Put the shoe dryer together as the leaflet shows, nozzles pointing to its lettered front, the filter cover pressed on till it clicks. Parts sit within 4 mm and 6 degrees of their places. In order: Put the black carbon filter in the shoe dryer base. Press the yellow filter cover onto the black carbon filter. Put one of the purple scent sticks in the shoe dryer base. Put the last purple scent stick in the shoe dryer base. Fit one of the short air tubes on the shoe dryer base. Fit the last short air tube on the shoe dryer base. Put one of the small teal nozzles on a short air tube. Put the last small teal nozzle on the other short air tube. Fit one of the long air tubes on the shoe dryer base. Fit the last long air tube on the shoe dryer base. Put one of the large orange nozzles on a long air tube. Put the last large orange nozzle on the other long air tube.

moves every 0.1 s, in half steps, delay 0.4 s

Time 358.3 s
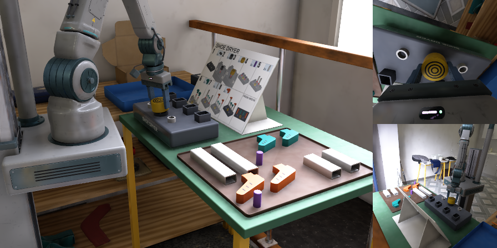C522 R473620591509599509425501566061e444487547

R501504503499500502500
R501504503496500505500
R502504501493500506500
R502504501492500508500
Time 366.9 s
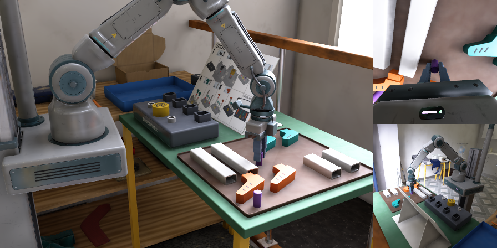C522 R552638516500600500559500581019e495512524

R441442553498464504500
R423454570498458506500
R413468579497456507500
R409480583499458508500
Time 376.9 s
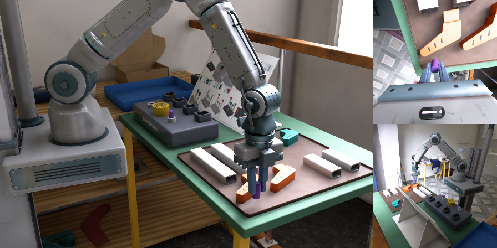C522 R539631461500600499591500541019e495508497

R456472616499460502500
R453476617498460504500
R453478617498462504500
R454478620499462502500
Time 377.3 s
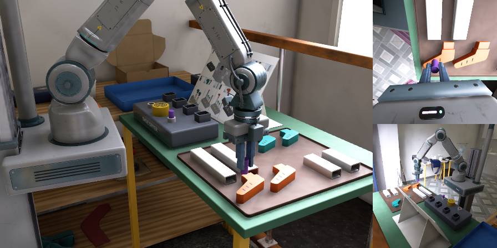C522 R533622478500600499582501557019e485498506

R452480619501462503500
R452480619501462503500
R452480619502464501500
R449482617502464501500
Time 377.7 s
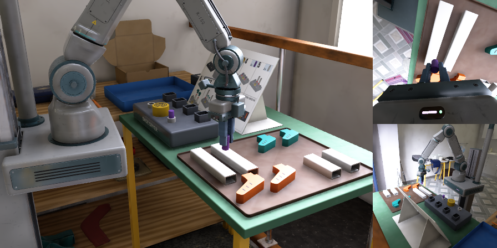C522 R523617504499600497562503578019e473490517

R447482617502462501500
R447484617503462499500
R447486617505462498500
R443486615505462498500
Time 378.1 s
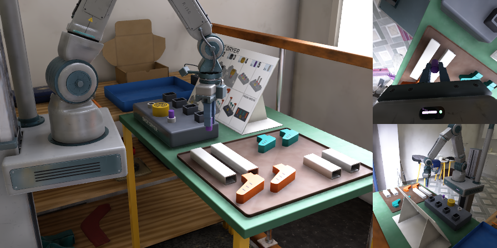C522 R513613529499600497538503592019e461485524

R441488614503460497500e464498528
R437490615504458495500e465500531
R433494613504458495500
R433496609505456493500
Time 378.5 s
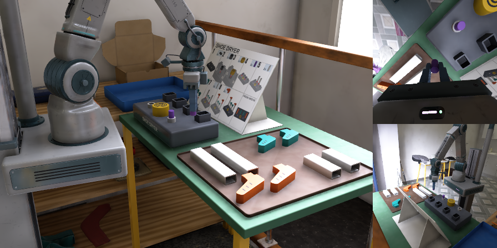C522 R501610554501600499511501599019e452483530

R431500608506454492500
R427504606506452492500
R424512598506450492500
R427518591504450491500
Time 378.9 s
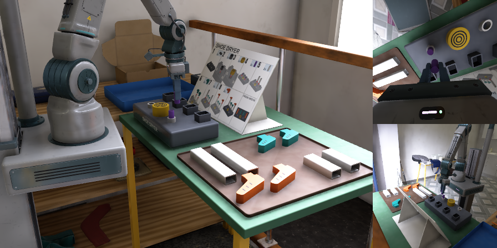C522 R488608578504600502479499598019e445483536

R436522575503460493500
R450526557502472494500
R469524533502484496500
R485520515501492498500
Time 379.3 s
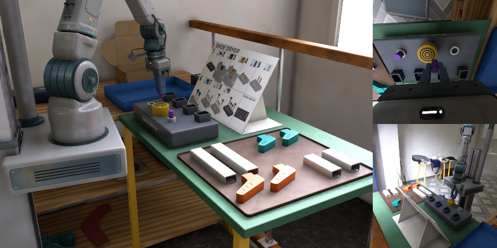C522 R472610600509599508446498584019e440485544

R494512504
R499506502
hold
R501502498
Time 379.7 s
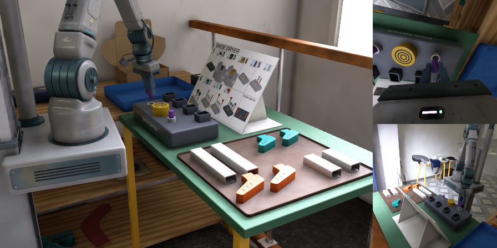C522 R463615611511599510431500572019e437489552

hold
R501500498
hold
R502504501
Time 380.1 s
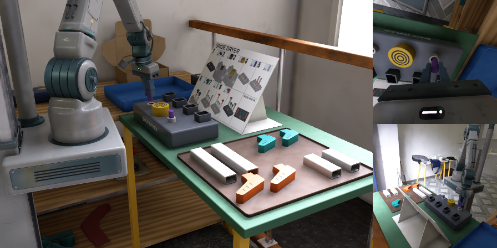C522 R463616612511599511430500572019e437490554

R504508500501500498500
R504510500
R502510501
R500508500
R500508500
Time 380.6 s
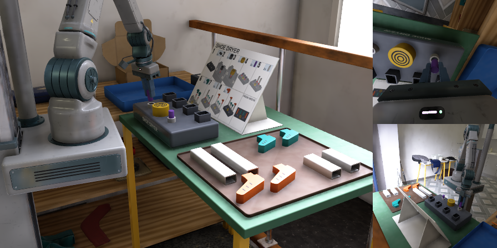C522 R463617611511599511431500572019e437490554

R499506497499500502500
hold
R500502500496500505500
R498502499492500508500
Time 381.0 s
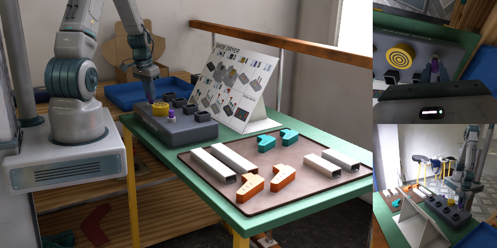C522 R463619612512599511431501572019e437491555

R500502500491500511500
R500504500491500511500
R502506501492500510500
R502508501492500508500
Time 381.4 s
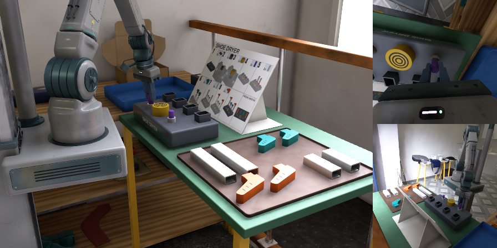C522 R463620611509599509431500572019e438492556

R502510501494500504500
R502510501
R500510500500500500500
R500510500
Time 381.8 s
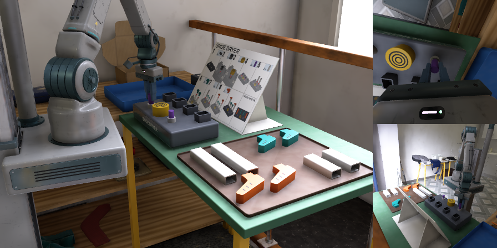C522 R464620612502600502431500572019e443494557

R500506500
R500504500
hold
hold
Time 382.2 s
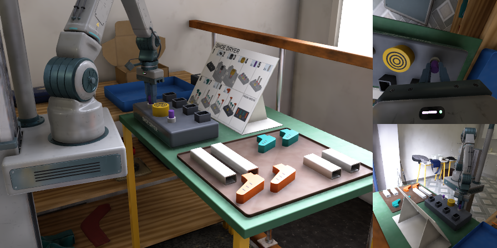C522 R464623612501600500431500572019e444496559

hold
R500500500500500500519
hold
hold
hold
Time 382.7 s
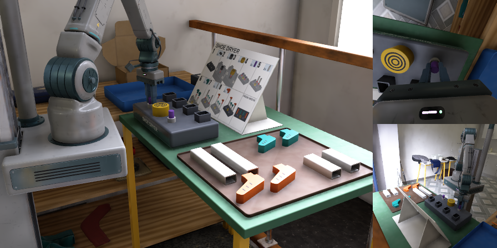C522 R464623612501600500431500572019e445496560

R501492498
R500474500
R501462498
R506462496
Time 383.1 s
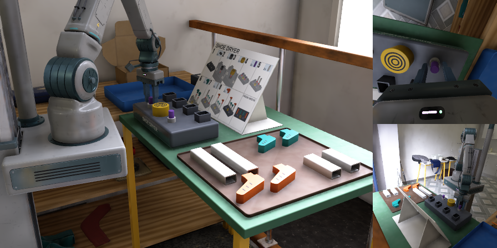C522 R464624612501600500431500572038e445496560

R518470488498496499500
R539480475497492497500
R560486460495486496500
R581490445493480495500
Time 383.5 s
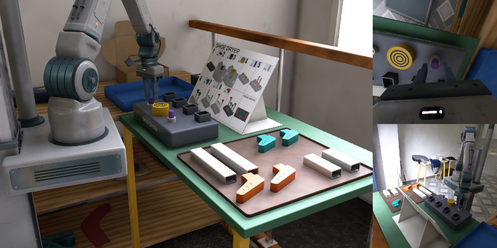C522 R464618612501600500431500572038e444494557

R596492432492476494500
R603492424488472493500
R606494423486470492516
R608496424485470494500
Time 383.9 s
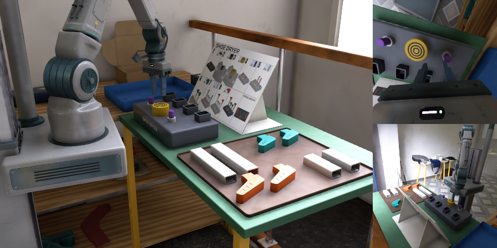C522 R473614605503600498425503566038e446491553

R607500421483472495500
R605502420483472495500
R603506419483472495500
R602508417480472496500
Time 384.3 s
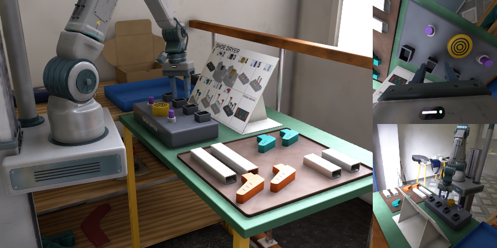C522 R496612589509599491413512548054e453490547

R602510417477470497500
R601514414477470497500
R601516414477472497500
R599518413475472498500
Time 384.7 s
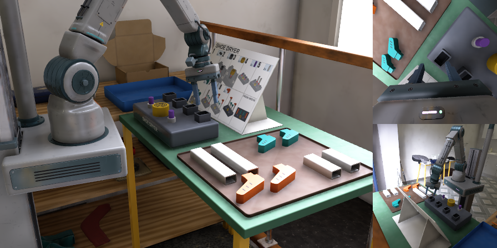C522 R518613572515597481406520527054e462493543

R596522415472472499500
R596522415471472501500
R596522415471472503500
R596522415471472503500
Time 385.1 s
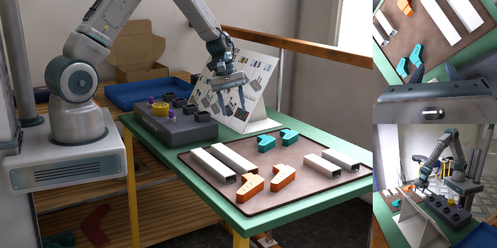C522 R540616553521592468403523502054e473498542

R596522415470474505500
R596520415469476507500
R596518415468480508500
R594516420473482508500
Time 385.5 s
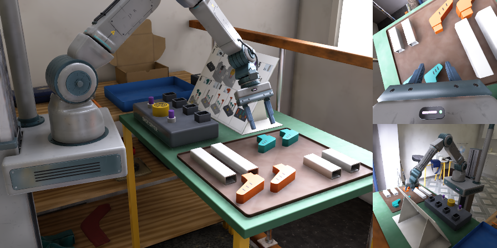C522 R561621535527585454404518477054e484508541

R588516429481486505500
R575514440488492502500
R556514459
R536512476
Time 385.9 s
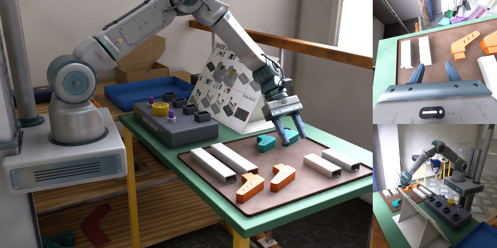C522 R581625516531575441409505459054e497522539

R518510488
R506506496
hold
R499502502
